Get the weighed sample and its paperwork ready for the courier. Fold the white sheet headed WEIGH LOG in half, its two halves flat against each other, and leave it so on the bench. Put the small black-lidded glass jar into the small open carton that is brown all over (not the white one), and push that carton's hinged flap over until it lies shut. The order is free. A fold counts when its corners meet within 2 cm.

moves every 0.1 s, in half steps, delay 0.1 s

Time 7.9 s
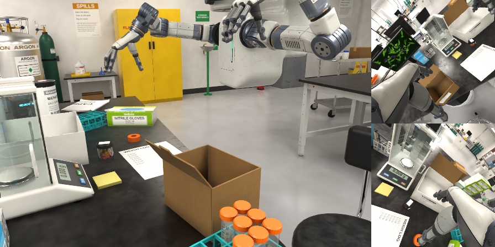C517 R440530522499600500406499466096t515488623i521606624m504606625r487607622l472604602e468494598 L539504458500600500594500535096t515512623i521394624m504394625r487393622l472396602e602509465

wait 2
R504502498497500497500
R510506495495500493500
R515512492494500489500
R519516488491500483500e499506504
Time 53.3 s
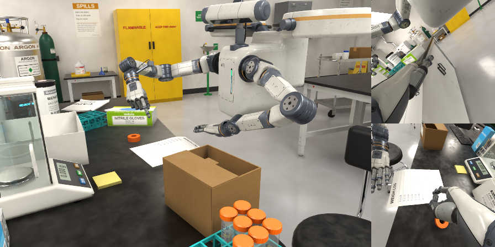C517 R452583557533593519504518402000t532578594i528609621m505541564r490537559l478537555e470550627 L526621544479592533549539422028t556396574i526360601m505346602r482355597l460379588e581557459

R512550413501498479500 L519596523516498509500
R512550413501498479500 L502602515515500511500
R512552422501498482500 L488600513514500508500
R509560437499498486500 L469588507513500507500
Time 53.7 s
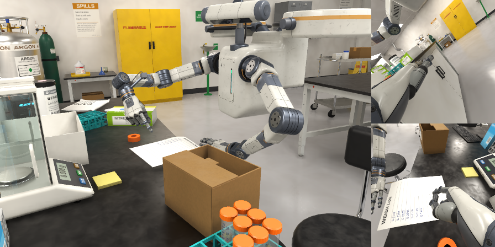C517 R456594539548586520509518402000t532578594i528609621m505541564r490537559l478537555e469555606 L530641549472585544546552428028t556396574i526360601m505346602r482355597l460379588e574568463

R505562459498500490500 L453566500509500505500
R502560480 L445534495
R500550494500500500500 L447508492
R499534499 L463500493
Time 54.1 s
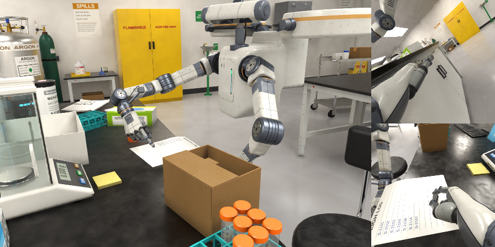C517 R457607531553582520511517402000t532578594i528609621m505541564r490537559l478537555e472558592 L520653549469581549544558431028t556396574i526360601m505346602r482355597l460379588e562578469

R500520500 L479500497
L491500498
hold
hold
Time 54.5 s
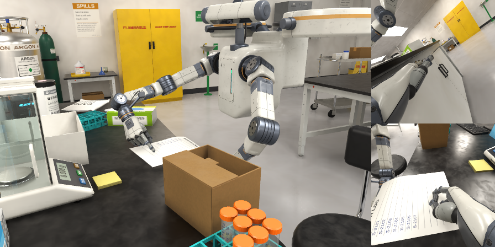C517 R457610531553582521511517402000t532578594i528609621m505541564r490537559l478537555e474560590 L516652548469582549544558431028t556396574i526360601m505346602r482355597l460379588e559577469

hold
R500500500
R500502500
R503504500
R504506501
R504506501
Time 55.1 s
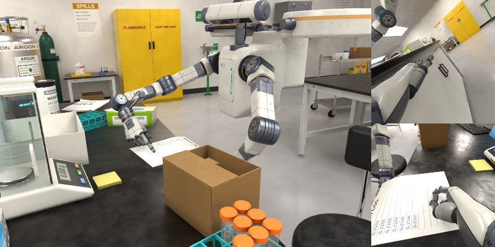C517 R457611531553583521511517402000t532578594i528609621m505541564r490537559l478537555e474560590 L516652548469582549544558431028t556396574i526360601m505346602r482355597l460379588e559577469

R503506500
R503504500
R503504500
R504506501
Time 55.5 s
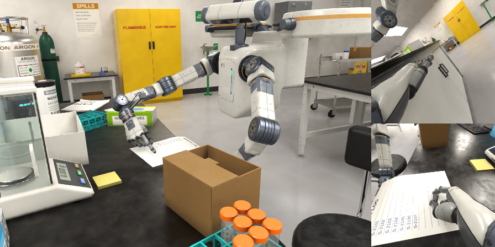C517 R458612531553583520511517402000t532578594i529609621m505541564r490537559l478537555e474561591 L516652548469582549544558431028t556396574i526360601m505346602r482355597l460379588e559577469

hold
R501504501
hold
Ri499499501
L500496500
R503504500 L500488500
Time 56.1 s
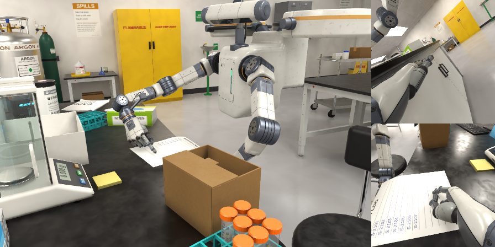C517 R458612531553583520511516402000t532578594i529610621m505541564r490537559l478537555e474561591 L516652548469582549544558431028t556396574i526360601m505346602r482355597l460379588e559577469

L499474499
R501506501i499500500 L499454499499500499500
L500442497496500499500
Ri498500500 L500436497
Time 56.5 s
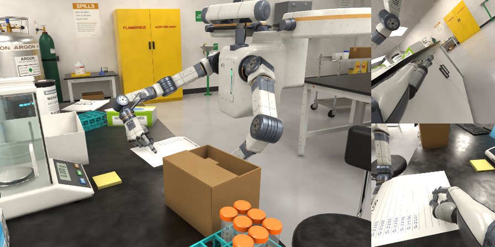C517 R458612531553583520511516402000t532578594i530610621m505541564r490537559l478537555e474561591 L516647548470582548544557431028t556396574i526360601m505346602r482355597l460379588e561574467

L498434496499502499500
L498432496499502499500
L497434497499500499500
R501506501i497500501 L494434495
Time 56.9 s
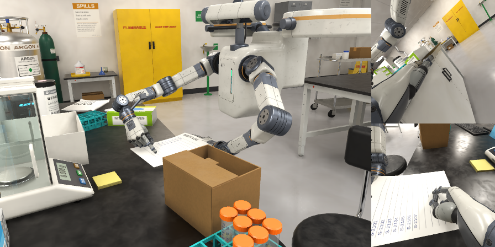C517 R458612531553583519511516402000t532578594i530610621m505541564r490537559l478537555e474561591 L515632547470584546544555429028t556396574i526360601m505346602r482355597l460379588e565566461

L488434492
Ri497500500 L484438491
L480440487
L477442484
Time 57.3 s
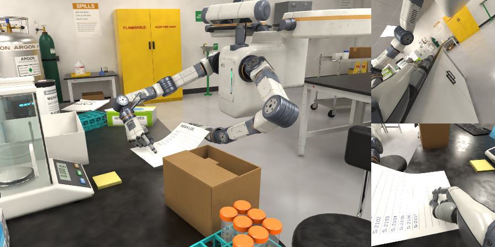C517 R459612531553583519511516402000t532578594i529610622m505541564r490537559l478537555e474561591 L513618546470584546545555429028t556396574i526360601m505346602r482355597l460379588e567557458

L471444481499502499500
Ri497499500 L468448479
L462452476
L456456473
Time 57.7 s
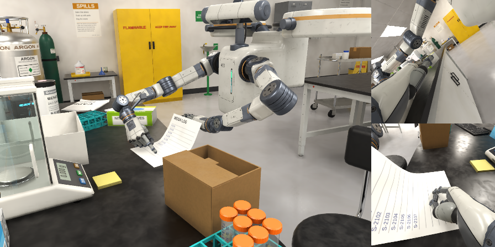C517 R459612531553583519511516402000t532578594i529611621m505541564r490537559l478537555e474562591 L507606542471584546545554429028t556396574i526360601m505346602r482355597l460379588e564546455

R500506503 L452462469
L449470467
Ri497498501 L445478465e479472502
L443486467e482488502
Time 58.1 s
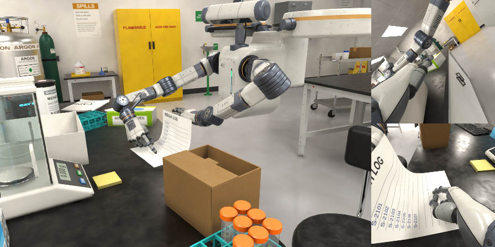C517 R459612531553583519511516402000t532578594i529611621m505541564r490537559l478537555e474562592 L497597536471584546545555429028t556396574i526360601m505346602r482355597l460379588e558534455

Ri496497501 L443496467e479496502
R501508501 L443506467e475508504
R500508503 L448520468e475520504
L456532473
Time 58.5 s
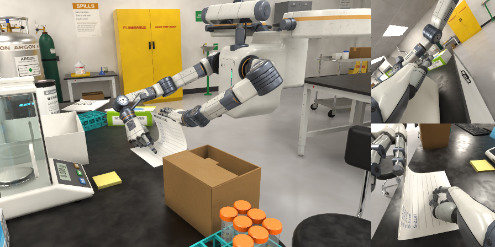C517 R459612531553583519511516402000t532578594i529610621m505541564r490537559l478537555e474562592 L485596528471584546545554429028t556396574i526360601m505346602r482355597l460379588e553533456

R500506503i497497502 L468536481
L480530489
L491520495
hold
